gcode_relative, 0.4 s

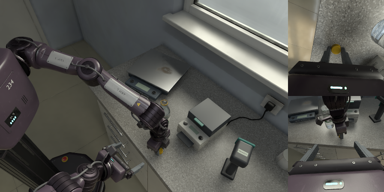R 546 -56 160, 46 66 -59, 82 -57 0, 110. L 658 50 17, 9 -5 -99, 48 88 0, 31. Camera 656 -365 892, -10 64 -77, 99 14 -1

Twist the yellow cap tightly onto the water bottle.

T1 G91 G1 X0.6 Y-0.1 Z-0.3
T2 G91 G1 X0.4 Y8.8 Z58.0 A-0.3 B-0.9 C3.8 S0.0
